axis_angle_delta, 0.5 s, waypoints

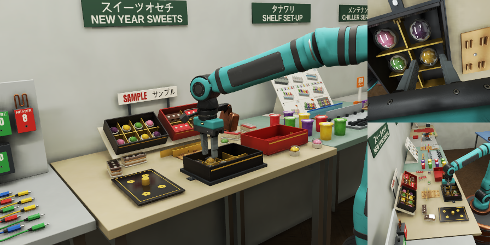R 426 320 897, 0 0 -100, 93 36 0, 41. Camera -618 602 1246, 96 -18 -22, -20 -98 -7

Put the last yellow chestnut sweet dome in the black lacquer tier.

position: 0.5 -8.2 5.7; rotation: 0.03 -0.03 -1.00 11.3
